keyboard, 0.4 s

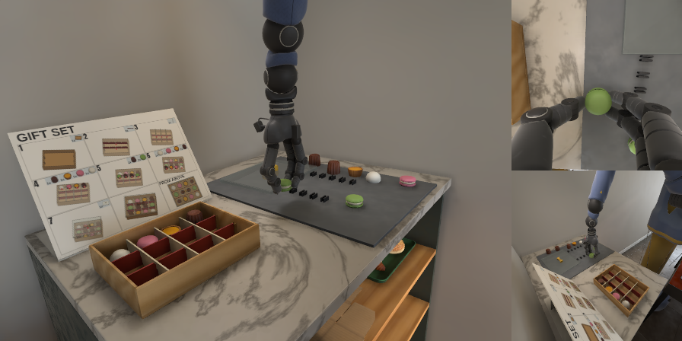R 55 284 772, -1 100 1, 68 0 73, 33, tips 0 -28 176, 15 30 178, -15 25 177. Base. Camera 1225, -2 30 95, 100 6 0

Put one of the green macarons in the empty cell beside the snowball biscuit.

> a68 r18 s62 x15
